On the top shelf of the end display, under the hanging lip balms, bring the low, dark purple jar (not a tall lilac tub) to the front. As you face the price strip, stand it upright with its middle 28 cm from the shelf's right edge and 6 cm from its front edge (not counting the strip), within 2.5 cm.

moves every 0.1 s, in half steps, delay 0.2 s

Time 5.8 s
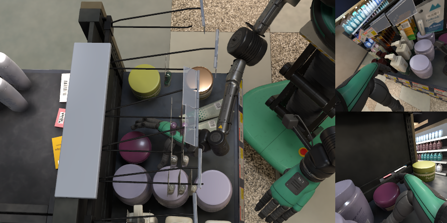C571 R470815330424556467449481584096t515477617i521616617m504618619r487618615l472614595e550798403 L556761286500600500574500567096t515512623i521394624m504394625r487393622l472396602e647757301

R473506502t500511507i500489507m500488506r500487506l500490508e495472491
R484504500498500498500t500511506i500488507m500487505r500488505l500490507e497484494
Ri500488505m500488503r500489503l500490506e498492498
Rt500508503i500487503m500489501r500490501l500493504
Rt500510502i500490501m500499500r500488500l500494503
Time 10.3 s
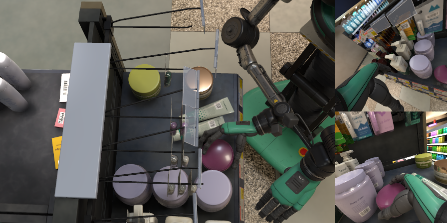C571 R526816323454556431412482544089t519497626i525593626m504609624r486601622l473593608e548816423 L556760287500600500574500567096t515512623i521394624m504394625r487393622l472396602e647757301

Rt498488495i498517495m500507495r501510497l499513493
Rt497482492i497521491m500509492r502513495l499517489
R504494503502498498500t495486493i497521489m500510491r502512493
R513482508502496498500t498491495i497517490m500504497r501507495
R524470513500492502500i499509494m500499502r500503498l499506496
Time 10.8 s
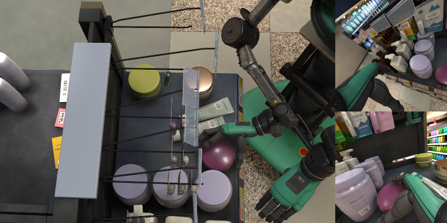C571 R527816323455557431411482543096t516480619i522612621m504619617r488615617l473608600e548816423 L556760286500600500574500567096t515512623i521394624m504394625r487393622l472396602e647757301

R534462519497490504500i500503497m500496504l499505496
R547452524495488507500e488496513
R557444526493486509500i501502498e488494511
R557444526493486509500i501503497e491494507 L500500500
R554448521495486507500i501503497e494496501
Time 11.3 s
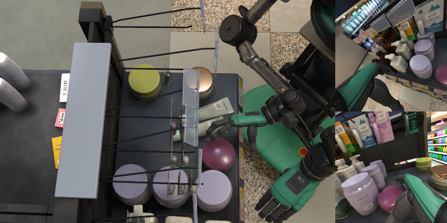C571 R535807327459554427409480536096t515477617i520617619m504617619r488618615l472614595e547815425 L556760287500600500574500567096t515512623i521394624m504394625r487393622l472396602e647757301

R546456518495490507500e496496497
R538466515495492505500i500503497e497496496
R523478509497494504500e498496498
hold
Ri500504497
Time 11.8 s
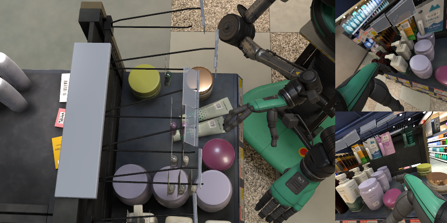C571 R548795332464548420407475528096t515477617i521616620m504617619r488618615l472614595e545814425 L556760287500600500574500567096t515512623i521394624m504394625r487393622l472396602e647757301

Ri500504497
Ri500504497
hold
hold
hold
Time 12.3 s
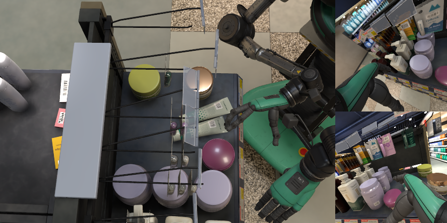C571 R548795332464548420407475527096t515477617i521616620m504617619r488618615l472614595e545814425 L556760287500600500574500567096t515512623i521394624m504394625r487393622l472396602e647757301

hold
hold
hold
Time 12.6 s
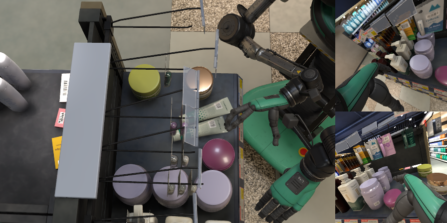C571 R548795332464548420407475527096t515477617i521616620m504617619r488618615l472614595e545814425 L556760287500600500574500567096t515512623i521394624m504394625r487393622l472396602e647757301

hold
hold
hold
hold
hold
Ri501503497
Ri501503497
Ri501503497
Ri500504497
Ri500504497
Ri500504497
Ri500504497
Ri500504497
Ri500504497
Ri500504497
Ri500504497
Ri500504497
hold
Ri501504497
Ri501504497
Ri501503497
Ri500503497
Ri500503497
Ri500504497
Ri500504497
Ri500504497
Ri500504497
Ri500504497
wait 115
done
